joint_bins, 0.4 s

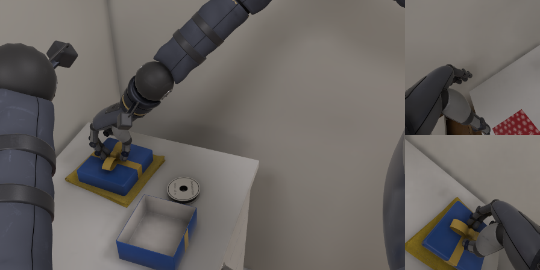R joints 76 38 -121 73 -139 27 -104, 633 -269 52, 0 0 -100, 100 4 0, 29, tips 15 25 125, 24 69 126, 7 68 125, -10 41 64, -22 39 57. L joints 59 19 -59 94 29 -90 56, 609 52 270, 0 0 -100, -100 0 0, 96, tips 15 12 123, 21 -106 124, 4 -106 125, -13 -107 122, -28 -104 102. Torso joints 822. Camera 206 368 705, 26 -73 -63, -94 -33 0

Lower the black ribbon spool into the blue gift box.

139 135 127 143 133 136 124 173 128 111 128 128 144 128 128 145 128 128 128 129 128 128 129 128 128 128 128 128 128 128 255 128 128 128 128 128 128 128 128 128 128 128 128 128 128 128 128
